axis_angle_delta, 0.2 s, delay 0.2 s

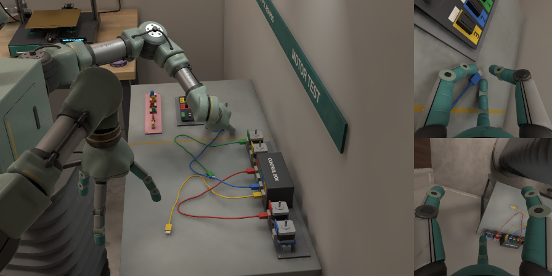R 381 -244 296, 0 0 -100, 0 100 0, 142, tips 0 -82 147, 71 41 147, -71 41 147. L 510 523 19, 15 75 -64, 13 63 77, 25, tips 0 21 146, 18 -9 146, -18 -9 146. Base. Camera 650 -931 914, -11 83 -55, 99 13 -1

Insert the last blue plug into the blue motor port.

right position: 0.0 0.1 0.0
left position: -0.2 -1.2 -0.1; rotation: -0.78 -0.60 0.18 0.1; gripper: 2.6; thumb: 0.0 0.1 0.0; index: 0.0 -0.1 0.0; middle: 0.0 -0.1 0.0
base: 0.0 0.0 0.0
